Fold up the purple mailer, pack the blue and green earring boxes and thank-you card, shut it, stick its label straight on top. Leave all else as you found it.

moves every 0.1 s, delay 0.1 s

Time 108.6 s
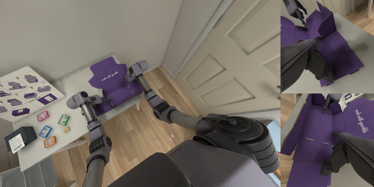C572 R489690337521598502403521488059t516517609i530642598m505540564r489538559l473536554e534643269 L415699291485598491417483448062t518482607i531350588m505460564r489463558l473464554e450642223

R528492509500492500500i500500501
R531492515500490500500i501504496
R530496521500491500500i501505494
R527499518500493500500i500503496
R528499502500498500500i500502497
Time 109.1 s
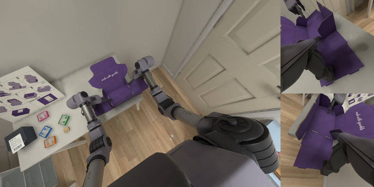C572 R501687343520598505405521476059t516517609i530643598m505540564r489538559l473536554e543643276 L415699291485598491417483448063t518483607i531350588m505460564r489463558l473464554e450642223

R533497485500503500500i501504495
R542498472499507500500
R548500467499508500500i500502497
R548504464499509500500
R546507461499509500500i500498502
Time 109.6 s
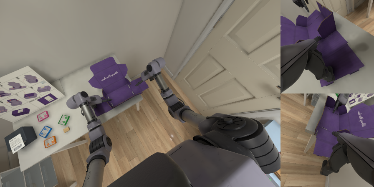C572 R520686336520598504404520481061t516517609i531645595m505540564r489538559l473536554e562649269 L415699291485598491417483448063t518483607i531350588m505460564r489463558l473464554e450642223

R541510457499509500500
R527511459500508499500
R498510472500505499500
R472508494500501500500
R462506521499497500500
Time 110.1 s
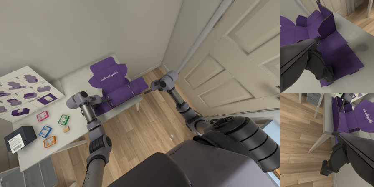C572 R534690317521598502402521494060t516517609i530644597m505540564r489538559l473536554e583652250 L415699291485598491417483447063t517483607i531350588m505460564r489463558l473464554e449642223

R463504535500493499500
R457501531500490500500 L501514496
R451500515500488500500
R453500499500486500500
R462501489501485500500
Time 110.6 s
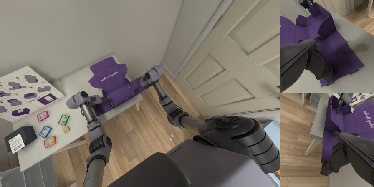C572 R512692329520598503404520481059t516517609i530642598m505540564r489538559l473536554e554651261 L415699291485598491417483448063t518483607i531350588m505460564r489463558l473464554e450642223

R476503482500487500500i500502497
R487503481500490500500i500503497
R495503482i500503496
R501502488i500502498
R505500501500502500500i500501498
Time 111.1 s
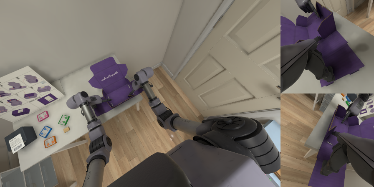C572 R499693322519598508409520463061t516517609i531645595m505540564r489538559l473536554e541649257 L415699291485598491417483448063t518483607i531350588m505460564r489463558l473464554e450642223

R511498514500506499500i501505493
R519497521500511499500i501505493
R526497521500513500500i501505493
R532499515500513500500i500501498
R530500507500510500500i500496505
